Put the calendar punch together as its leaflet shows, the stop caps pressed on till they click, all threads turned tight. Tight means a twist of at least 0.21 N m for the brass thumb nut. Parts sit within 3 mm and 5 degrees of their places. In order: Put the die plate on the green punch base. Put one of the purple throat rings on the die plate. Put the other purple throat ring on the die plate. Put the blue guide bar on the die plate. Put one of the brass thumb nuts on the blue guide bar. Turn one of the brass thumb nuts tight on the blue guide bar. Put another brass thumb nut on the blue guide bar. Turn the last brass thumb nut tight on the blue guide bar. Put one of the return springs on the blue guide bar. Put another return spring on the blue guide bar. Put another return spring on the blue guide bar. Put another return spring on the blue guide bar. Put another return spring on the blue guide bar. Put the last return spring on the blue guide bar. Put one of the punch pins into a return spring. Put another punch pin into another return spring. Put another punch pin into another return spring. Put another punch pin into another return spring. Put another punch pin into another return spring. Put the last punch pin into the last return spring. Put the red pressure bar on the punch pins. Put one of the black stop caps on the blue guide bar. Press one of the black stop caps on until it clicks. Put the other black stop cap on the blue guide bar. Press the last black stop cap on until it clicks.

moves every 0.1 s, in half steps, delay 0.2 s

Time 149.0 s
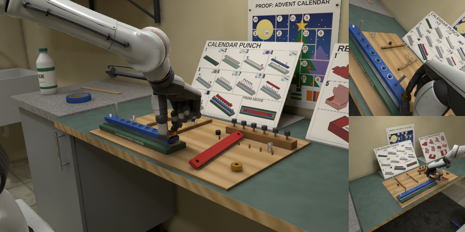C515 R496580475501600504542496591009t525543654i525586656m509561601r486557590l470556581e394482408

Rm500500496r500501496l500501497
Rm500500496r500501496l500500497
Rm500500496r499501496l500501497
Rm500501496r499501496l500501497
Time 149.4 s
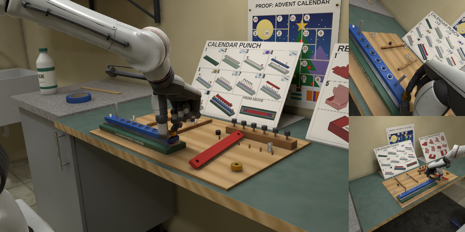C515 R496580475501600504542496590009t525543654i525586657m509561596r486557585l470558577e394482408

hold
Rm500502498r500502498l500501498
hold
hold
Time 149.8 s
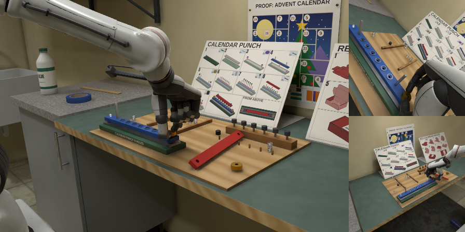C515 R496580475501600504542496590010t525544654i525586657m509563590r486560580l469559572e394482408

Rm500501499r499502499
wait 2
Rt500503499i500498499m500499502r500499502l500500501
Rt500496500i500504500m500499504r501498503l500499502
Rt499495500i502505500m500499505r501498504l501499503
Rt493497500i506503500m500500504r500499503l501499503
Rt488501500i512498500m500500503r500500503
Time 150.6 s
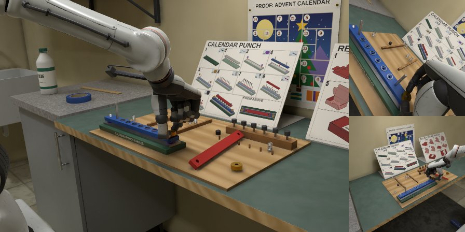C515 R496580475501600504542496591015t524540654i526589657m509563593r486559582l469559574e394482408

Rt485505500i513495500m500500502l501500502
Rt490507500i509494500m500500502r500500502
Rt497507499i502493499m500500502l500500502
Rt504509499i497492498r500500502
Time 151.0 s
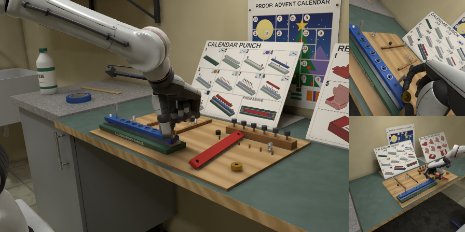C515 R496580475501600504542496591009t509544654i540586657m509563596r486559585l470558577e394482408

Rt506509498i495491497m500500501
Rt506506499i496494498m500500501
Rt506504499i496495498
Rt507503498i495495497m500500501l501500501
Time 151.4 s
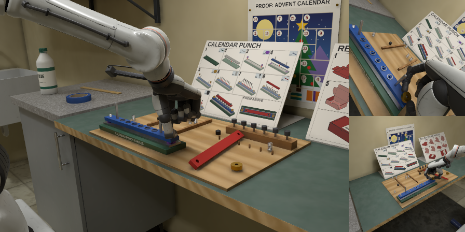C515 R496580475501600504542496591001t511550654i538581657m509563598r486559587l469558578e394482408

Rt508503498i494496497r500499501
Rt509503498i494496497
Rt510504498i494496497
Rt510505498i495495497
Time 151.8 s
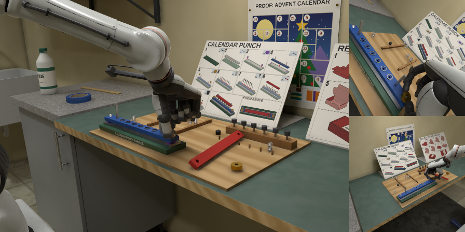C515 R496580475501600504542496591005t514547654i534583657m509563598r486558588l470558579e394482408

Rt509506498i495494497
hold
Rt503499499i497501499m500500501
Rt502496499i499504499
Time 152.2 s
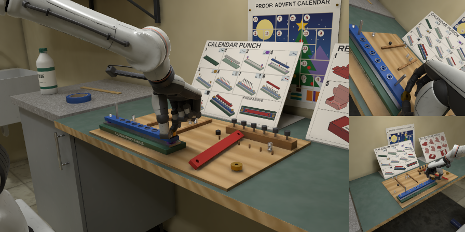C515 R496580475501600504542496591009t522544655i527586657m509563598r486558588l470558579e394482408

Rt501495500i500505500
Rt496497500i504503500
Rt490501500i510499500
Rt486505500i514495500
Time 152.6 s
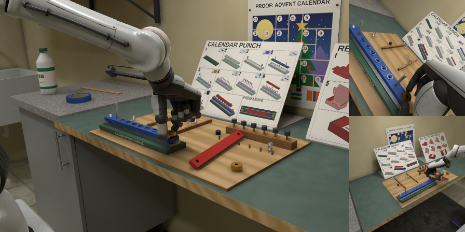C515 R496580475501600504542496591016t523539654i526591657m509563599r486558588l470558579e394482408

Rt488506500i512494500
Rt494506500i505494500
Rt501508499i498493498
Rt506509498i495491497
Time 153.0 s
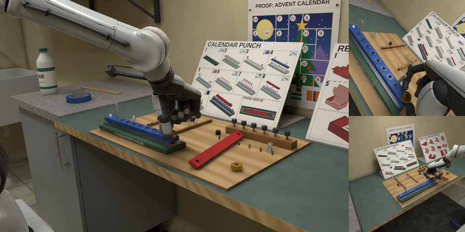C515 R496580475501600504542496591009t509544654i541585657m509563599r486558588l470558579e394482408

Rt507507499i495493498
hold
Rt506504499
Rt506504498i496495497
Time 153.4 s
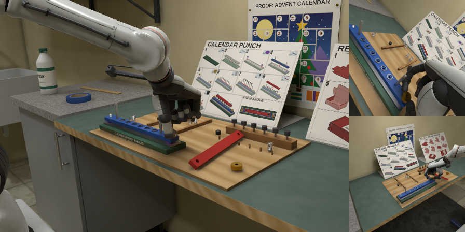C515 R496580475501600504542496591002t511549655i538581657m509563599r486558588l470558579e394482408

Rt507504498i495495497
Rt508504498i495496497
Rt508504498i495495497
Rt508505497i496495496
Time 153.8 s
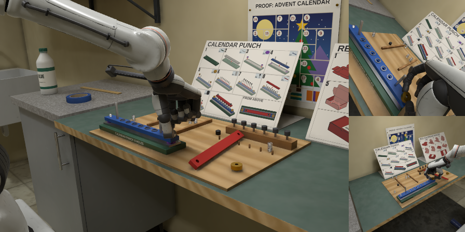C515 R496580475501600504542496591004t513547655i535583657m509563599r486558588l470558579e394482408

Rt507505497i496494496
Rt502499499i498501499
Rt500497500i500503500
Rt500495500i502504500
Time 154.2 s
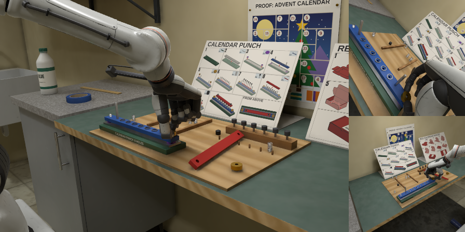C515 R496580475501600504542496591008t518545654i530585657m509563599r486558588l470558579e394482408

Rt498497500i503503500
Rt495499500i505500500
Rt492503500i507497500
Rt492505500i508496500
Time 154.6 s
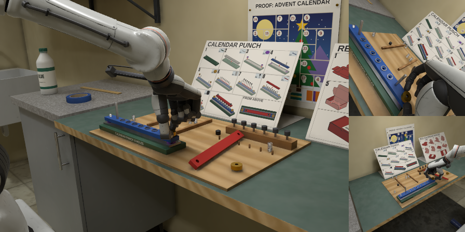C515 R496580475501600504542496591014t515541654i534589657m509563599r486558588l470558579e394482408

Rt496505500i505496499
Rt501506500i500494499
Rt505508499i496492498
Rt506509498i494491497
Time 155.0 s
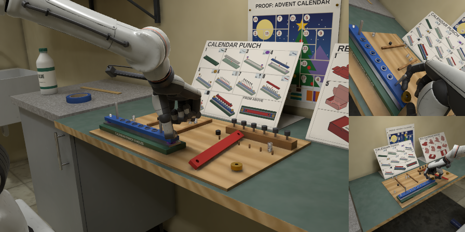C515 R496580475501600504542496591005t509547654i541583656m509563599r486558588l470558579e394482408

Rt506506499i495494498
hold
Rt506505498
hold
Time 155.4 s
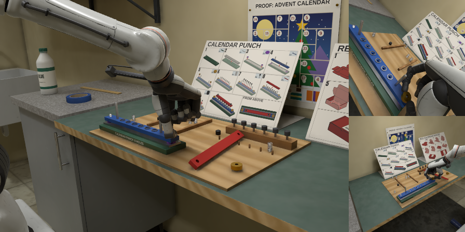C515 R495580475502600504542496591002t511549655i538582657m509563599r486558588l470558579e394482408

hold
Rt505505498
Ri496494497
Rt505505498
